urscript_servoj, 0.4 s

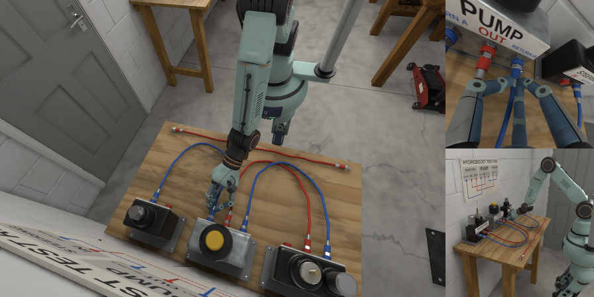R joints 3 36 121 19 -36 76, 597 -85 951, 76 -24 -60, -23 -97 10, 4, tips 0 -20 144, 5 1 148, -4 1 148. Torso joints 312. Base. Camera 740 57 1631, -46 -22 -86, -29 95 -8
servoj([0.0574, 0.6265, 2.1142, 0.3398, -0.6291, 1.3194])
rq_move(249)
set_thumb([0.000, -0.020, 0.144])
set_index([0.005, 0.001, 0.148])
set_middle([-0.004, 0.001, 0.148])
set_torso([0.312])
set_base([0.000, 0.000, 0.0000])

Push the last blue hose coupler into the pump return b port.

servoj([0.0554, 0.6267, 2.1153, 0.3497, -0.6305, 1.3137])
rq_move(227)
set_thumb([0.000, -0.040, 0.143])
set_index([0.008, 0.004, 0.147])
set_middle([-0.007, 0.004, 0.147])
set_base([0.000, 0.000, -0.0001])
